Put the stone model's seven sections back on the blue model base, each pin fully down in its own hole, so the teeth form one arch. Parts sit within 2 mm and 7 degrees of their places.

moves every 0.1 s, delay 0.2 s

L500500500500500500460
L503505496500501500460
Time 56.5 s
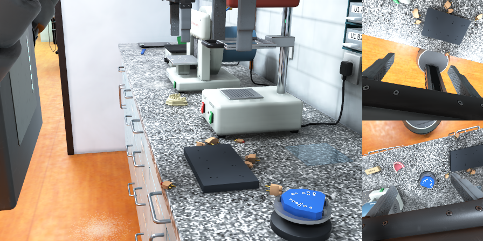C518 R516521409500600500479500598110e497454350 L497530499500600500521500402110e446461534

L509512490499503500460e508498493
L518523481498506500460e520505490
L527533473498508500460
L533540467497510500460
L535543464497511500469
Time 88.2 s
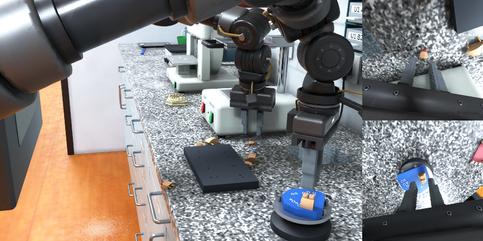C518 R552579409500600499448499415023e519488361 L547597518508598519408499540026e487510522

L502514506
L501514505
L501512503
L500507501
L501503500
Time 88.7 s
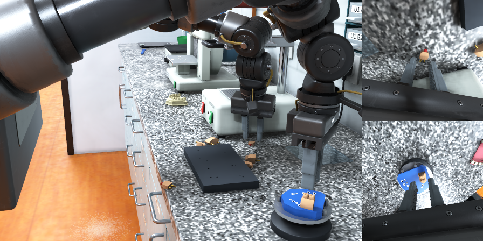C518 R553579410500600499448499415023e519488361 L548603521507598519408499540026e487514522

hold
L500500500
hold
L500500500501500500473
hold
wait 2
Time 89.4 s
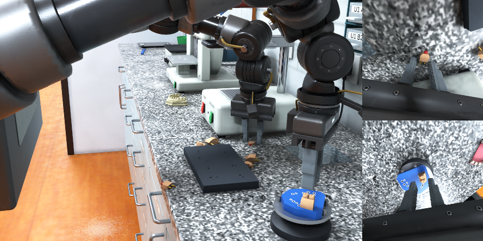C518 R552579409500600499448499415023e519488361 L548604521508598520408499540026e488515522

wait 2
L499499500
L500497500
L500492500
L500484500
L499480500
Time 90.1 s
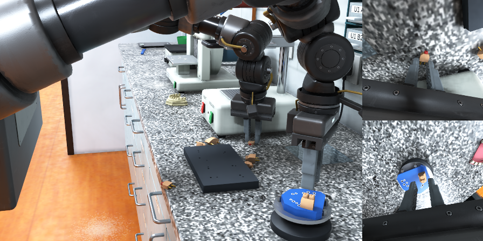C518 R552579409500600499448499415023e519488361 L548604521508598520408499540016e488514522

L499481500
L500486500
hold
hold
L500500500
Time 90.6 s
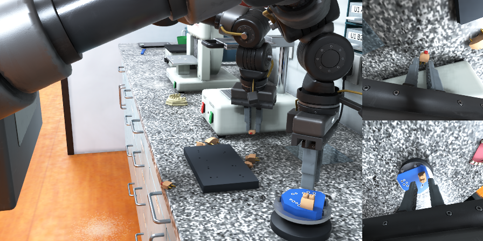C518 R552579409500600499448499415023e519488361 L548595521508598520408499540016e487509522

hold
R499499500500498500506 L499499498499500500500
R496498500502491501500 L497497488496498499500e497491502
R493496501504482501500 L493495475493496498500e495488505
R487493501508469500500 L488492457488493498500e492491510
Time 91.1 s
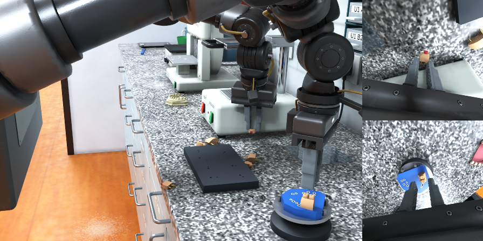C518 R552579410500600499450499413028e519488361 L548595521508598519408499540016e487509522

R482490501511458499500 L484490443483491498500e491496513
R480488502512453498500 L483488435480490499500
R479487503513451496500 L482487433479489499500
R480487503514451494500e494488470 L482487432479489500500
R480488503514452492500e493489471 L483487434479489501500
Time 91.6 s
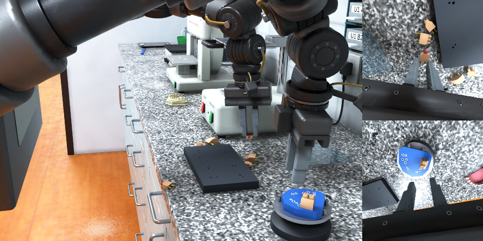C518 R545575410497599514513515402029e518483350 L541590495510599495404511525016e483506527

R480488503515452490500e493492471 L482486432479489502500
R479488502515452488500e493495471 L482486432479489502500
R479487502515453486500e493496472 L482486432478490503500
R479487502516454484500e495500472 L482486433478490503500
R480488503516455482500e498508469 L482485433478491504500
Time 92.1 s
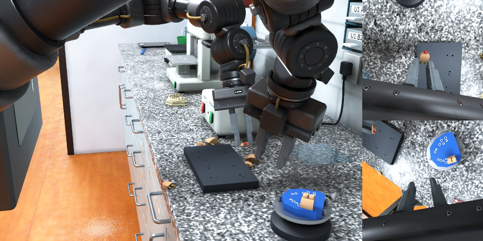C518 R534569412493594535584524452029e515478335 L532583461513592463401514501016e481511531

R481490503516458482500 L483485434479491505500
R484495504513466485500 L484486440481492505500
R488499505510476488500 L487488450484494504500
R493503506506487493500 L491492468489496503500
R496504505 L496496484494498501500
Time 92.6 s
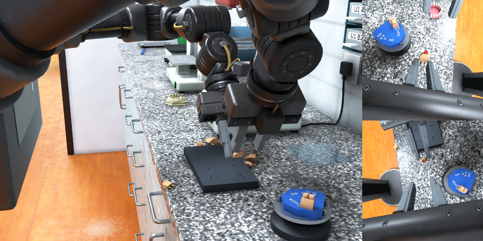C518 R525564413488585551597499523029e513480322 L523576429515576436402504482016e484523529

R499503503500499500500
hold
hold
hold
R500504502500501500493
